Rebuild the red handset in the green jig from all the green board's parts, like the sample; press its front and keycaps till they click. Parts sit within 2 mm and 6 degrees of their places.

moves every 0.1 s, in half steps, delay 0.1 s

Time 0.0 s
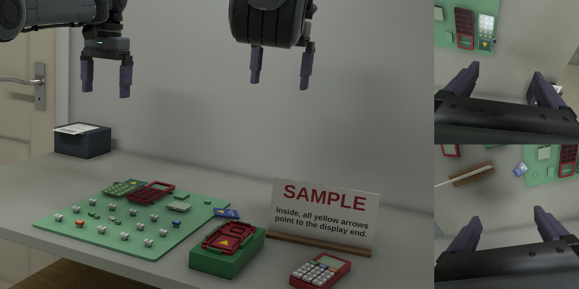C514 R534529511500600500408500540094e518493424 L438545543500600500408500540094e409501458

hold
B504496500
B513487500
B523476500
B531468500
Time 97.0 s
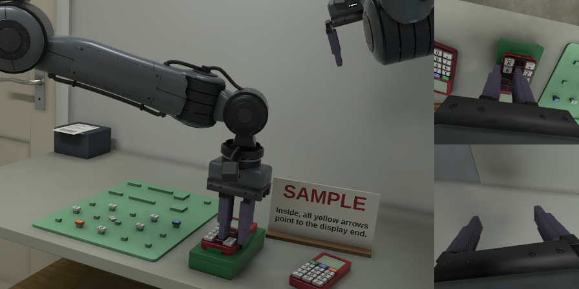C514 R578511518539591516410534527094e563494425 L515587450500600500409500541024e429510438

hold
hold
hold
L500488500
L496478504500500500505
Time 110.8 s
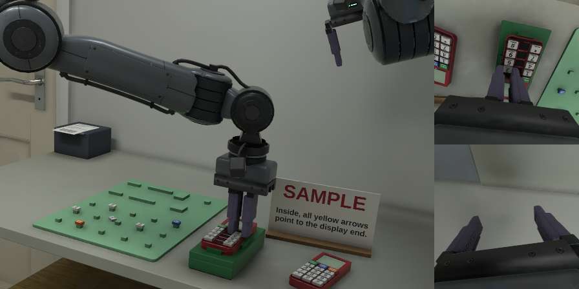C514 R578511518539591516410534527094e563494425 L518587456500600500408500540014e432509440

L500504500
L500500500502500500510
L500500500502500500505
hold
hold
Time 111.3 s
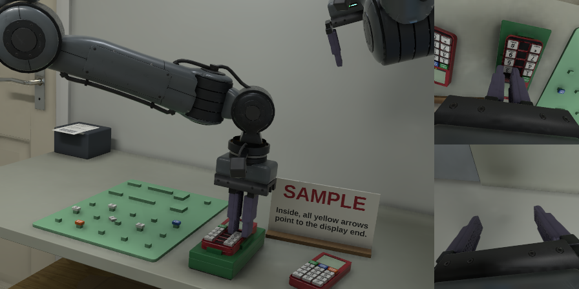C514 R578511518539591516410534527094e563494425 L518587456500600500408499540014e432509440

hold
hold
hold
hold
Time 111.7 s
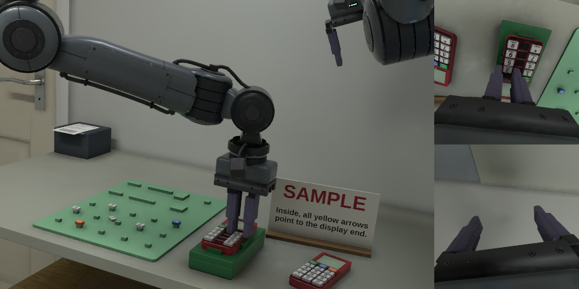C514 R578511518539591516410534527094e563494425 L518587456500600501408500540019e432509440

L500488500
L494478502500500500505
L470484506
L443494514
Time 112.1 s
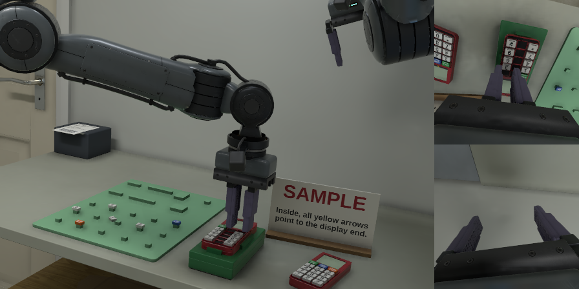C514 R578511518539591516410534527094e563494425 L517584456500600501408500540019e431509439

L414500520
L400502525
L392504527e417494476
L392504527e422490475
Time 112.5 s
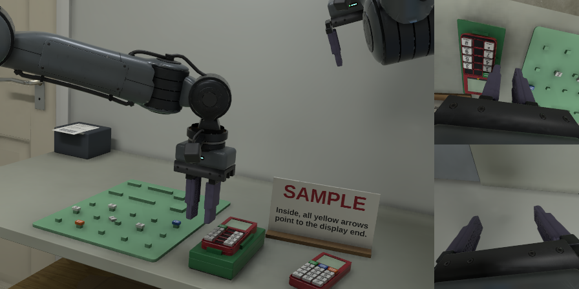C514 R578511518539591516410534527094e563494425 L497584461500600500408500540024e416510435

L392504527e426486469
L392506525e432482465
L392508525e440480464
L394510527e446478466
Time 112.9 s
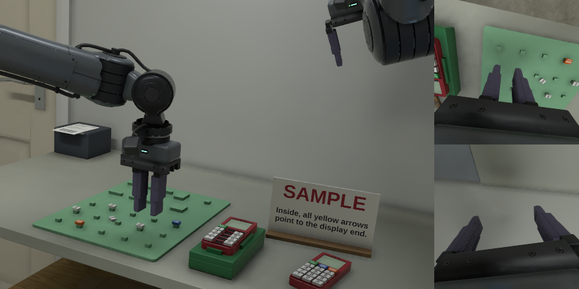C514 R578511518539591516410534527094e563494425 L473585467500600500408500540024e399507428

L394510527e452478471
L398510525e458478475
L414510520e467482484
L439512514500498500500e476488494
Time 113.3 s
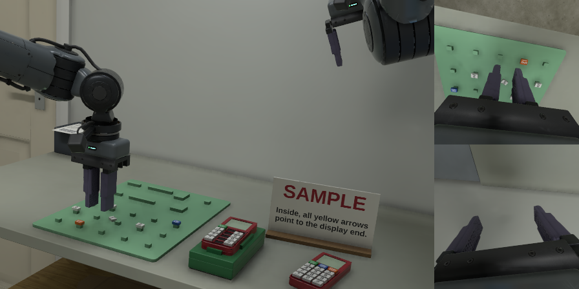C514 R578511518539591516410534527094e563494425 L450587473500600500408500540024e388502421

L469518508e485494507
L490522503e491498513
L500514500e497500512
L500504500e500500506
